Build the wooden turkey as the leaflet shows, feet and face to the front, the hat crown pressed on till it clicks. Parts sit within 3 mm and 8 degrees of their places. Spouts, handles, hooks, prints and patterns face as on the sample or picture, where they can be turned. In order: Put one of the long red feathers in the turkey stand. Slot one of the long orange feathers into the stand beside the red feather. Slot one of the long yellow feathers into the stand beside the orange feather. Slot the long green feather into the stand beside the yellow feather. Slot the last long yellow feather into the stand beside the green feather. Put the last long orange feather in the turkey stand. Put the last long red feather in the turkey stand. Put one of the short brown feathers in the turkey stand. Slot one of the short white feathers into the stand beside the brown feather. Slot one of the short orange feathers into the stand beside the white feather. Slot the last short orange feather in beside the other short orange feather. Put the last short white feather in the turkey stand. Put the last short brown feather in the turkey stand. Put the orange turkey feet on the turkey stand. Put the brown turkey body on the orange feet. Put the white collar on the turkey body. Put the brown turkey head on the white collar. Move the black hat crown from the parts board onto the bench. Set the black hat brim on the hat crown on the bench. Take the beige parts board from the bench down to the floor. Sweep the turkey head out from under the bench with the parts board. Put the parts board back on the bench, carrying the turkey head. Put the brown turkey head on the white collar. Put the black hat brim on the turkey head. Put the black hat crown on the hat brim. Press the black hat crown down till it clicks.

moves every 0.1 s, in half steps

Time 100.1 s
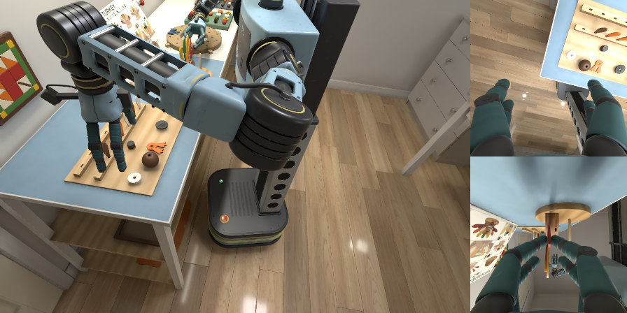C549 R459645555488541409599500487001t519492632i519510632m481523631r481477631e512576565 L448598343500600500488500599112t519566631i519434631m481434631r481566631e518558315

R503500499t500495499i500503499m500505500r500495500
R502498501t500485500i500513499m500510500r500490500
R503498503t500475500i500525500m500520500r500480500
R504494510t500477500i500524500m500517500r500483500
R506486526m500508500r500492500
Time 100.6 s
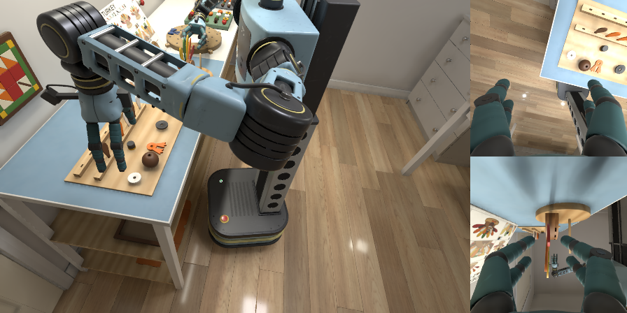C549 R459645555488541409599500487045t519468631i519530631m481540631r481461631e512576565 L448598343500600500488500599112t519566631i519434631m481434631r481566631e518558315

R506476533m500499500r500501500
R504466526503500499500m500496500r500504500
R502456494507500499500
R497446451514500497500
R491436409520500498500
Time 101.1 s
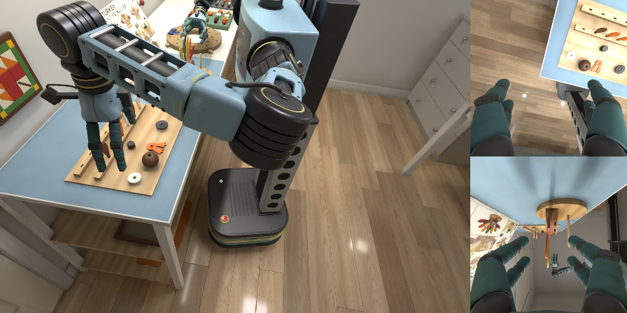C549 R460639557488543411599500487058t519463631i519537631m481538631r481462631e515572565 L448598343500600500488500599112t519566631i519434631m481434631r481566631e518558315

R485432381522500499500
R483432365524500499500
R484434359523500497500
R484436354523500497500
R482440353523500497500e531460483
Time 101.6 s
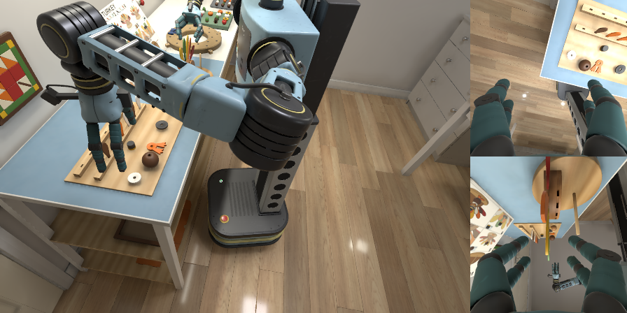C549 R456627533489558419599500487058t519463631i519537631m481538631r481462631e527559562 L448598342500600500488500599112t519566631i519434631m481434631r481566631e518557315

R478448352522500499500
R474458350522500499500
R468466350522500499500
R464476348523500497500
R458484348523500497500
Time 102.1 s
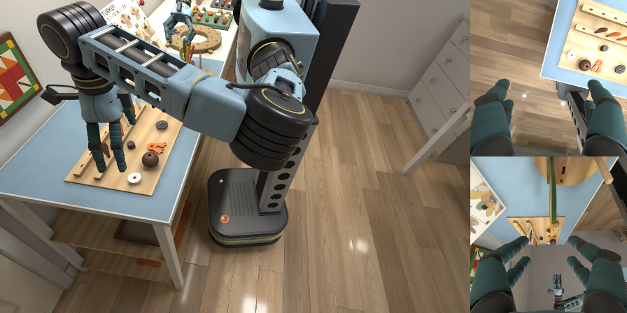C549 R451620505491571430599499487058t519463631i519537631m481538631r481462631e525555561 L448598342500600500488500599112t519566631i519434631m481434631r481566631e518558315

R456492347522500499500
R454498352520500500500
R455500370515502500500e363702505
R454502389513506501500e364740473
R448504393514508502500e356728430
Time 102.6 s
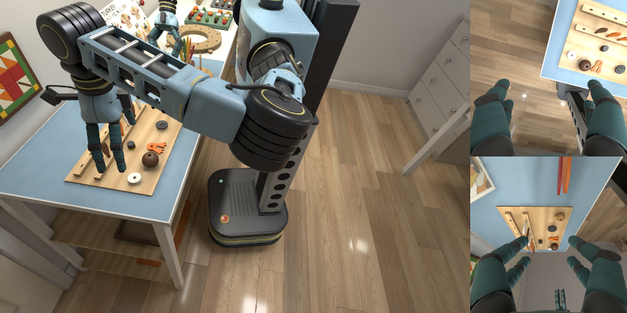C549 R444620479495580440599498490058t519463631i519537631m481538631r481462631e500580563 L448598342500600500488500599112t519566631i519434631m481434631r481566631e518558315

R443510383517508501500e344676391
R440514364522504500500e337616366
R440520355524502499500
R439522352524500499500
R440528355524500499500
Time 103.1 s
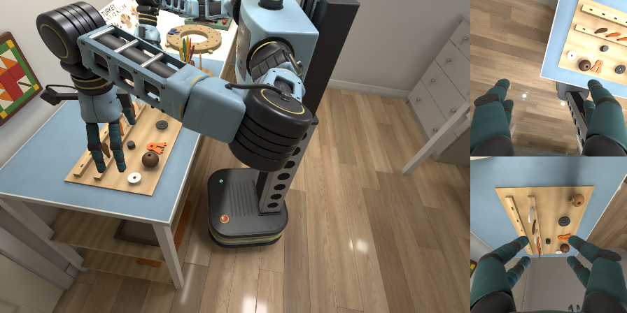C549 R430623453494587452599499486058t519463631i519537631m481538631r481462631e471605540 L448598342500600500488500599112t519566631i519434631m481434631r481566631e518557315

R438530359524500499500
R439534361524500499500
R437536362524500499500
R436538364522500500500
R434540368522500500500
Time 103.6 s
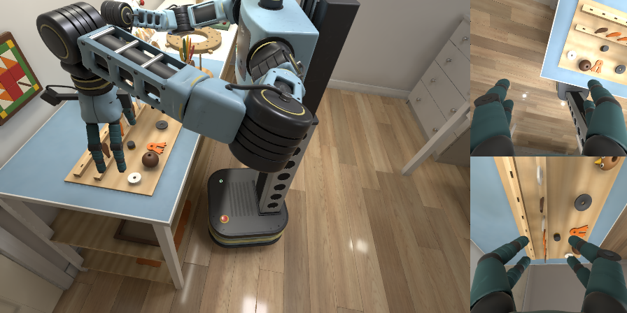C549 R419629429497594465599498486058t519463631i519537631m481538631r481462631e455603508 L448598342500600500488500599112t519566631i519434631m481434631r481566631e518558315

R435542371522500500500
R440538386519500501500
R451532405514500502500
R466522438510500502500
R482514466
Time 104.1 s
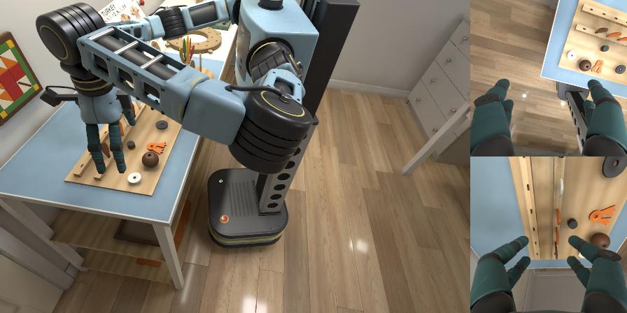C549 R407637406498597478599499487058t519463631i519537631m481538631r481462631e453593478 L448599342500600500488500599112t519566631i519434631m481434631r481566631e518558315

hold
hold
hold
hold
hold
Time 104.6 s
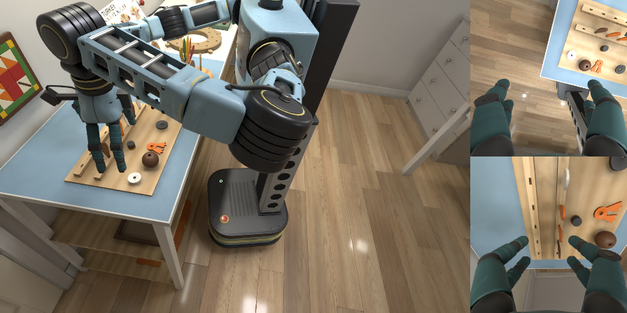C549 R405638403497598479599500486058t519463631i519537631m481538631r481462631e454592474 L448598342500600500488500599112t519566631i519434631m481434631r481566631e518557315

hold
hold
R503498508
hold
hold
R504500506
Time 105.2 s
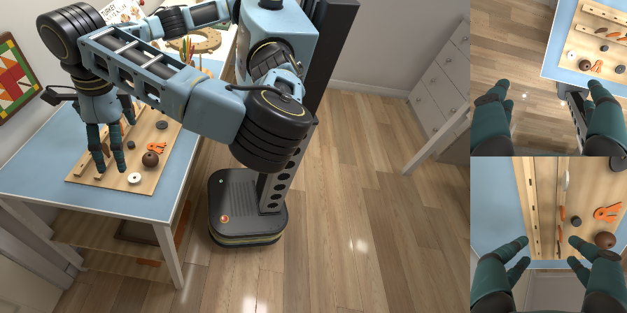C549 R405638403497598479599500486058t519463631i519537631m481538631r481462631e454592475 L448598342500600500488500599112t519566631i519434631m481434631r481566631e518558315

hold
hold
hold
hold
B500506500
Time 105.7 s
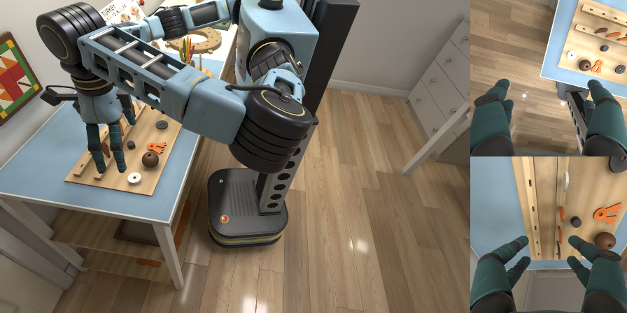C549 R405638404497598479599500486058t519463631i519537631m481538631r481462631e454592476 L448598342500600500488500599112t519566631i519434631m481434631r481566631e518558315

B499518500
B497532500
B496541500
B496543501
R503498497 B497537501
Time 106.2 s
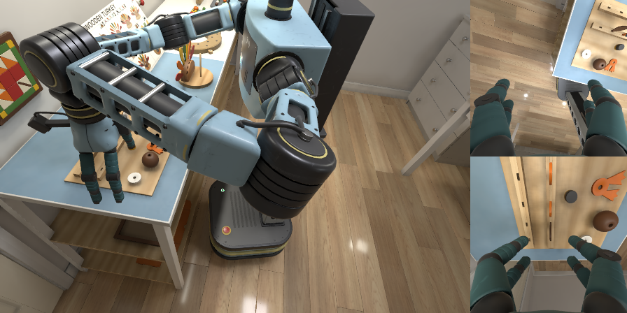C549 R409638385497598479599500487058t519463631i519537631m481538631r481462631e457592460 L452599323500600501488499599112t519566631i519434631m481434631r481566631e522558299

B498525500
hold
hold
hold
hold
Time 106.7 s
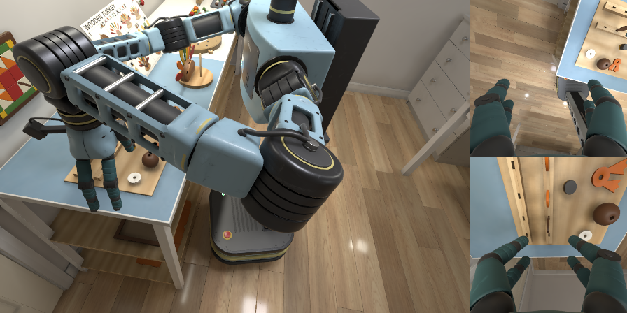C549 R409638383498598479599500486058t519463631i519537631m481538631r481462631e458593454 L452598322500600500488500599112t519566631i519434631m481434631r481566631e523557294

hold
hold
hold
hold
hold
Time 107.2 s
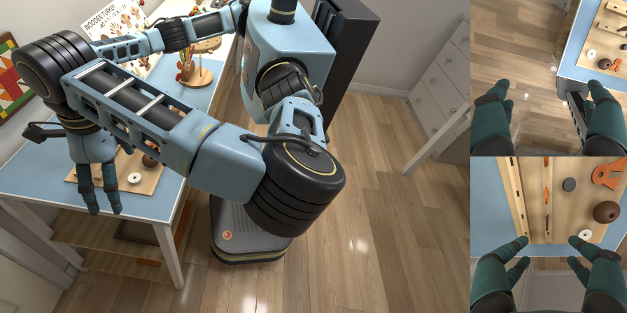C549 R410638382497598479599500486058t519463631i519537631m481538631r481462631e458592454 L452598320500600500488500599112t519566631i519434631m481434631r481566631e523557293

hold
hold
hold
hold
R502520501
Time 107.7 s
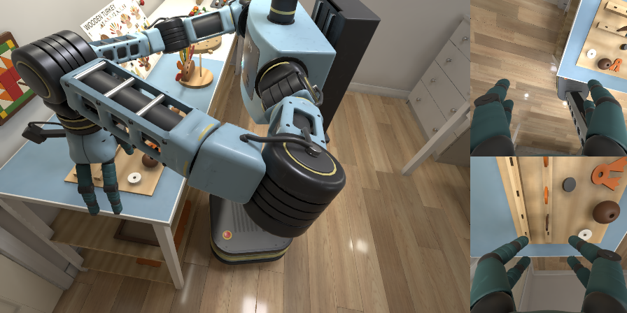C549 R410638382497598479599500486058t519463631i519537631m481538631r481462631e458592454 L453598320500600500488500599112t519566631i519434631m481434631r481566631e523558293

R502542496
R502560494
R502560496
R502544501
hold
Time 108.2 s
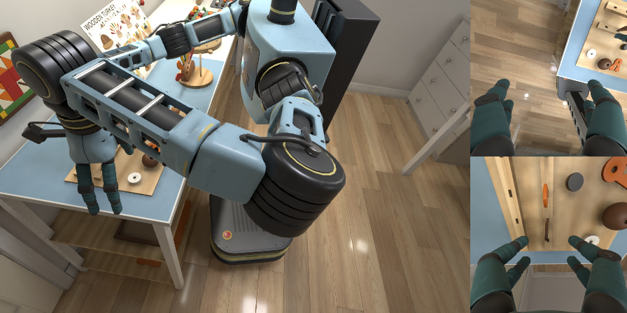C549 R410648381498598479599500486058t519463631i519537631m481538631r481462631e460595452 L453598320500600500488500599112t519566631i519434631m481434631r481566631e523558293

hold
hold
hold
Rt500509501i500493501
Rt500519502i500489502
Rt500518501
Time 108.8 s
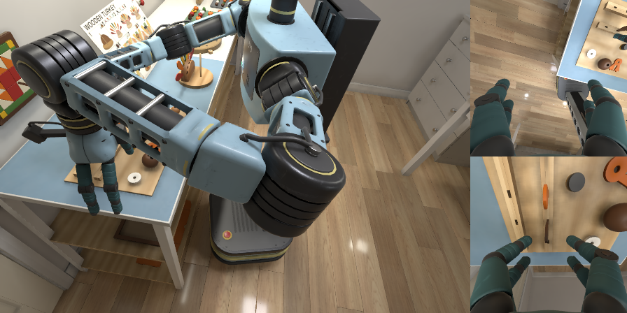C549 R410649381497598479599500486044t519471632i519532632m481538631r481462631e460596452 L453598320500600500488500599112t519566631i519434631m481434631r481566631e523558293

Rt500520499i500489501
Rt500515498i500488500
Ri500487499
Ri500487498
Ri500488498
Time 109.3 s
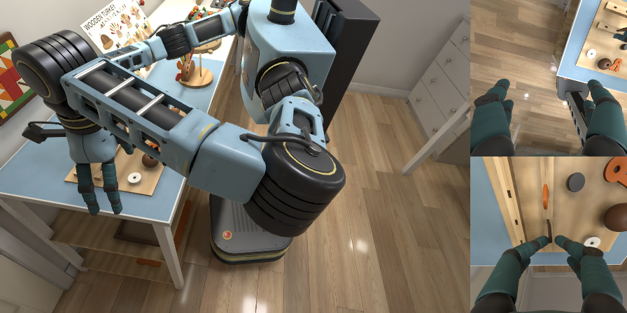C549 R410649381497598479599500486006t519493631i519515632m481538631r481462631e460596452 L453598320500600500488500599112t519566631i519434631m481434631r481566631e523558293

hold
Ri500493499
Ri500491497
Rt500502499i500488496
Rt500504498i500487494
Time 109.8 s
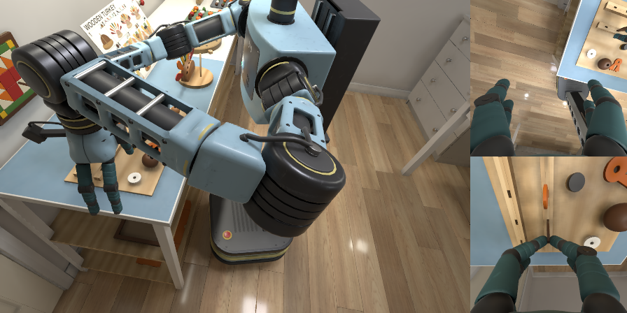C549 R410649381497598479599500486000t519491631i519508631m481538631r481462631e460596452 L453598320500600500488500599112t519566631i519434631m481434631r481566631e523557293

Rt500506497i500487493
R502496501t500508497
R502478501t500510496i500489494
R503454503
R503426503
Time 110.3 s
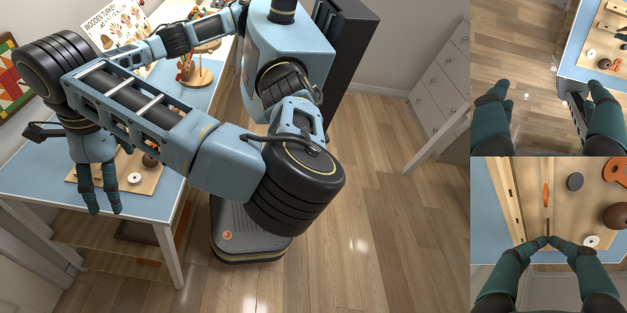C549 R409646380497598479599500486000t519492631i519507631m481538631r481462631e460595452 L453598320500600500488500599112t519566631i519434631m481434631r481566631e523558293

R505404509502500501500
R510384522504500500500
R518374540512500498500
R529390569519500497500
R539418597528500496500
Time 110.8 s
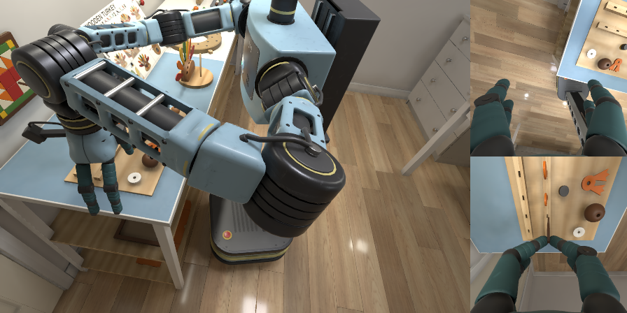C549 R411626385497599483599500486000t519493631i519508631m481538631r481462631e456587456 L453598320500600500488500599112t519566631i519434631m481434631r481566631e523558293

R551458620533500494500e482486579
R558492631537498494500e484484593
R567516635540498493500e488472601
R573528635540498493500e492460601
R578534633541500491500e498450597
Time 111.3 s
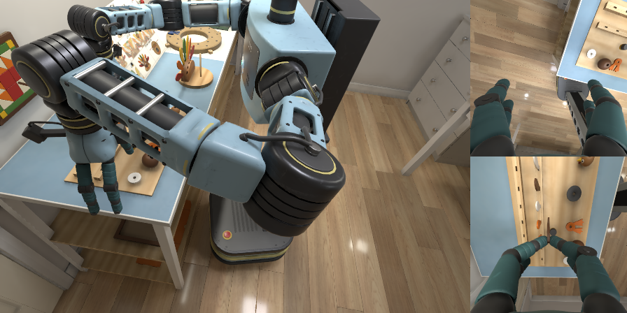C549 R422622409499600506599502487000t519493631i519508631m481538631r481462631e453583475 L452598320500600500488500599112t519566631i519434631m481434631r481566631e523558293

R584536631541500491500e504444588 Le497500501
R587538628541502491500e510436578
R588538626541502491500e514436569
R588540626541502491500e518430560
R587540628541500491500e520432550
